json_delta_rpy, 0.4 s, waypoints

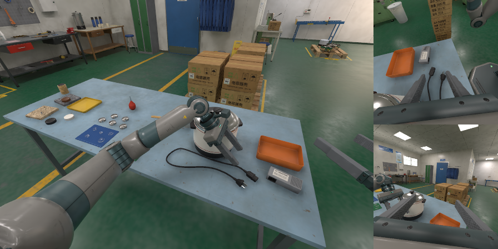R 568 -296 334, 89 45 -7, 44 -89 -8, 128. L 618 -48 151, -3 -66 -75, -98 15 -9, 67. Camera 139 23 640, 76 22 -61, 28 -96 0

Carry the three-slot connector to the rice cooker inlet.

{"right": {"position": {"x": -0.2, "y": -0.3, "z": 0.0}, "rotation": {"roll": 0.0, "pitch": -0.1, "yaw": 0.1}}, "left": {"position": {"x": 25.7, "y": -65.0, "z": -46.0}, "rotation": {"roll": 13.8, "pitch": -0.3, "yaw": -13.3}, "grip": 0.44}}
